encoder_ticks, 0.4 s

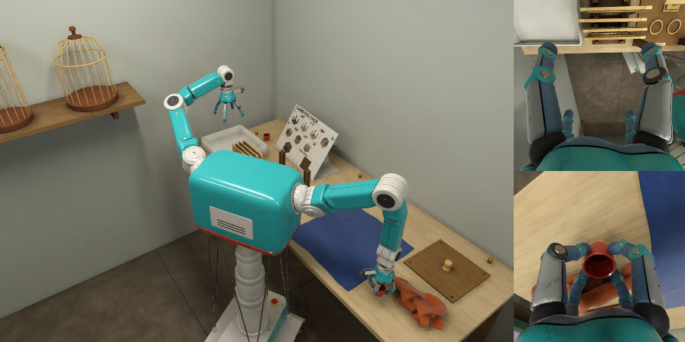R joints 24 131 -110 127 99 -6 -4, 16 -581 58, 1 -1 -100, 98 -19 1, 37, tips 0 -25 123, 25 0 123, 0 25 123, -26 0 123. L joints 104 73 -74 84 -70 108 -39, 471 351 413, 0 0 -100, 24 -97 0, 126, tips 0 73 123, 73 0 123, 0 -73 123, -73 0 123. Torso joints 466. Base. Camera -1057 -614 1353, 71 38 -59, 45 -89 -2
2316,3535,799,3498,3178,1980,1997,37,0,-25,123,25,0,123,0,25,123,-26,0,123,3231,2881,1207,3005,1257,3272,1601,126,0,73,123,73,0,123,0,-73,123,-73,0,123,466,0,0,2048

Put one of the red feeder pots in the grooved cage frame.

2436,3637,880,3481,3368,1763,1844,22,0,-13,118,7,0,115,0,9,116,-9,0,116,3231,2880,1206,3005,1257,3271,1602,126,0,73,123,73,0,123,0,-73,123,-73,0,123,467,0,0,2048
